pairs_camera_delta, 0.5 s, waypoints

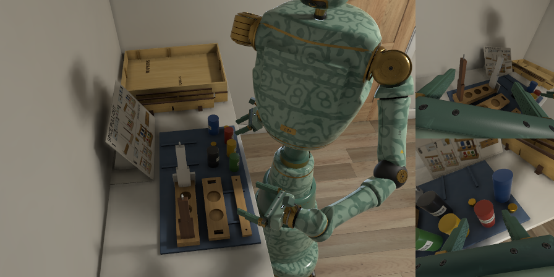R 141 -53 1676, -78 37 51, 12 -70 70, 65. L 132 185 1121, -83 -28 48, 55 -59 59, 110. Base. Camera 1250, -3 -71 -70

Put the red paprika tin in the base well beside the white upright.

R: position x=-48 y=+39 z=+45 rotation rx=-0.5 ry=+0.0 rz=+0.1 | L: position x=-1 y=+0 z=+0
